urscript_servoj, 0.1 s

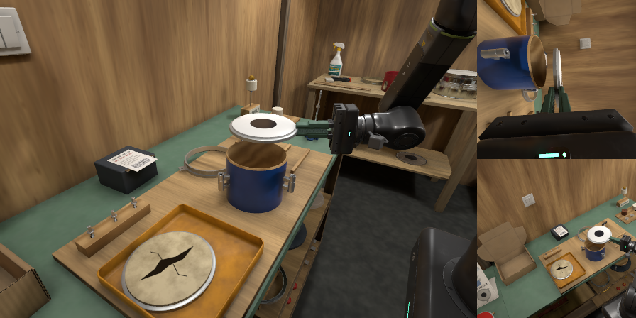R joints 53 48 109 99 81 -67, 461 -160 995, 90 42 -8, 7 4 100, 7. Torso joints 482. Base. Camera 269 395 1230, 48 -72 -49, -82 -57 2
servoj([0.9326, 0.8293, 1.9006, 1.7215, 1.4137, -1.1710])
rq_move(238)
set_torso([0.482])
set_base([0.000, 0.000, 0.0000])

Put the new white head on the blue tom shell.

servoj([0.8950, 0.9251, 1.9044, 1.6967, 1.4706, -1.2627])
rq_move(254)
